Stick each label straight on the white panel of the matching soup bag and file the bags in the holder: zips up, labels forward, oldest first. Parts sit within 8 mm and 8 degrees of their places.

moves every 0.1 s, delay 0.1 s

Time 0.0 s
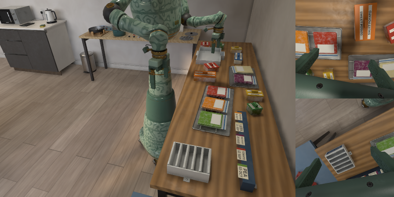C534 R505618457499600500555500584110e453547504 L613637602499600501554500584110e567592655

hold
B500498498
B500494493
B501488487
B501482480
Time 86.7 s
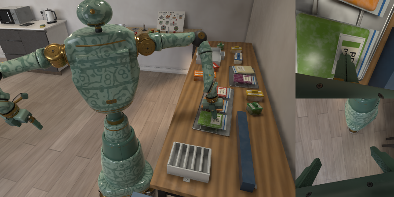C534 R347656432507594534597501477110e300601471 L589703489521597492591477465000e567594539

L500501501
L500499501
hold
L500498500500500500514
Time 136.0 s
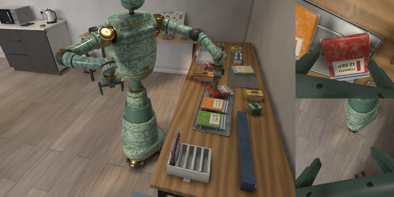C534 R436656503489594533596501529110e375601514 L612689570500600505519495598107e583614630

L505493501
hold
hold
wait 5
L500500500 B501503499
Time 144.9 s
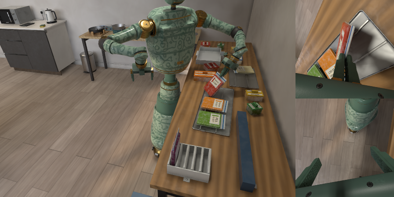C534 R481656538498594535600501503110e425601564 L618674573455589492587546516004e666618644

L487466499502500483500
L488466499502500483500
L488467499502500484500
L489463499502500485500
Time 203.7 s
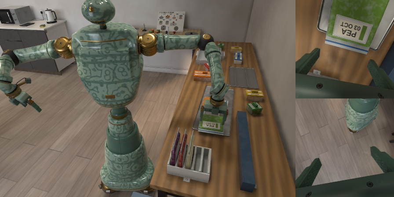C534 R331656471516594531588501453110e296601521 L575688463495600506595507470106e572594521

L491511507514522503500
L489511508518529505500
L489506506520535507500e491517465
L490499502522540510500e486515459
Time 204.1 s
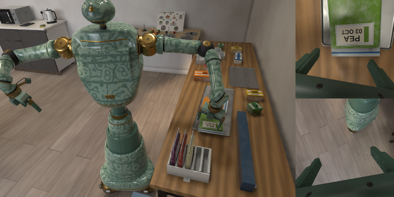C534 R331656471516594531588501453110e296601521 L571692466494594533573527438106e570602509

L494490496523542511500e482511456
L497484492523542511500e480509458
L501477486522541511500e478505459
L503473483520537510500e478501463
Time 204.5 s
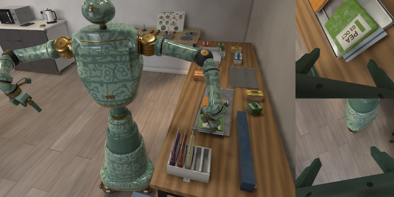C534 R331656471516594531588501453110e296601521 L570684461510576564511564424106e563606490

L504472481518532509500e479499470
L504475482515526507500e481496475
L504481486510518504500
L502488492505509502500
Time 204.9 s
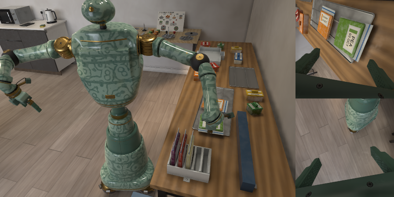C534 R331656470516594531588501453110e296601521 L572674454525565572479576438106e556604479

L501496498502503501500
hold
hold
L500501501500500499460
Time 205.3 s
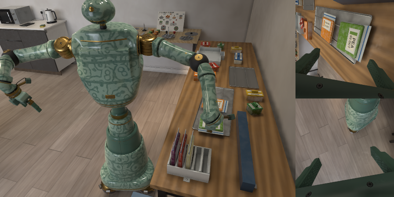C534 R331656471516594531588501453110e296601521 L572674454526564572478576439106e555604478

L500506502500500499460
L501513502500500500460
L502523503500500500460
L502532504500500500465
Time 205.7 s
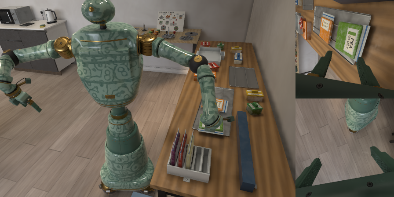C534 R331656471516594531588501453110e296601521 L572680455526564572478577440027e554608477

L501536504
L501534504
L501527503499500499500
L501517502
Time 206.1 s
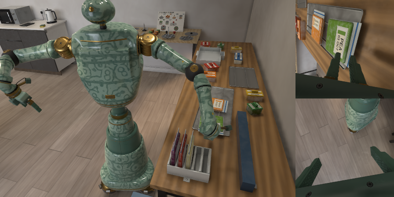C534 R331656471516594531588501453110e296601521 L573694457526564572479577440020e549618475

L501508501
hold
hold
hold
hold
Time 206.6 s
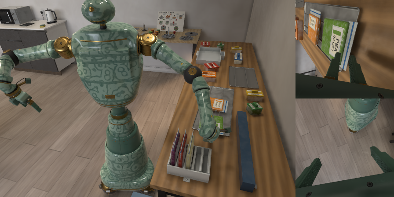C534 R331656471516594531588501453110e296601521 L573696457527564572479577439020e548619475

hold
L500499500
hold
L500499500
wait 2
L503504502500499500500
L505509505500498500500
L507514507500497501500
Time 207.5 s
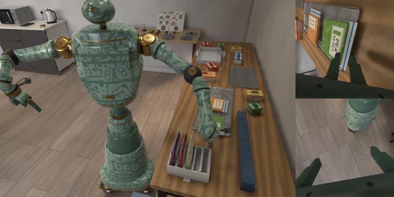C534 R331656471516594531588501453110e296601521 L574698457526564572480577439020e547620475

L509517509500497501500
L508515510500498500500
L506512510500499500500
L504508508
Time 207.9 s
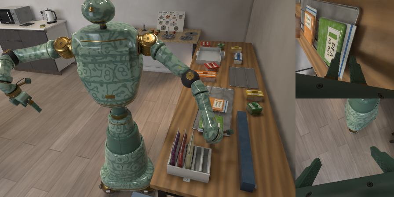C534 R331656471516594531588501453110e296601521 L577704461523564573481577439020e545626476

L502505506
hold
hold
hold
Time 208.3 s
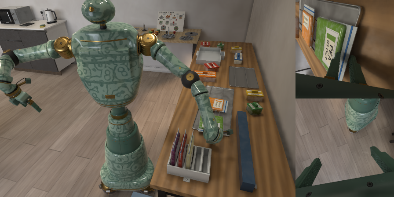C534 R331656471516594531588501453110e296601521 L577706463522564573481577439020e545626476

L500500500500500500480
hold
hold
hold
hold
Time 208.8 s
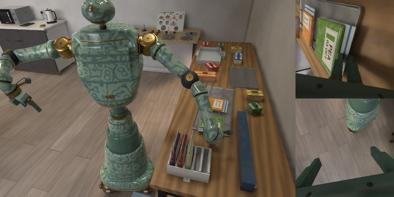C534 R331656471516594531588501453110e296601521 L577706463523563574481577439010e545626476

hold
L500493500
L500485501
L501476503
